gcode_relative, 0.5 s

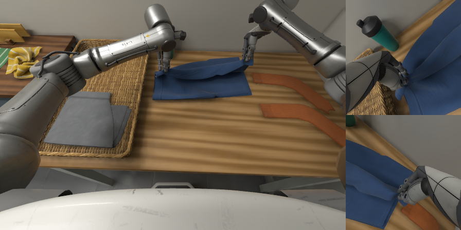R 723 -346 888, -41 1 -91, 91 0 -41, 0, tips 17 40 135, 26 54 136, 10 56 136, -11 52 132. L 679 33 861, -34 0 -94, -94 0 34, 0, tips 17 -42 134, 26 -58 136, 6 -58 136, -11 -51 131. Base. Head 0 58. Camera 126 -2 1346, 52 0 -85, 0 -100 0

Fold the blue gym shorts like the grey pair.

T1 G91 G1 X29.3 Y-0.7 Z-35.2 A-0.4 B3.4 C0.0 S0.0
T2 G91 G1 X16.0 Y-0.6 Z-20.3 A0.2 B4.3 C0.2 S0.0
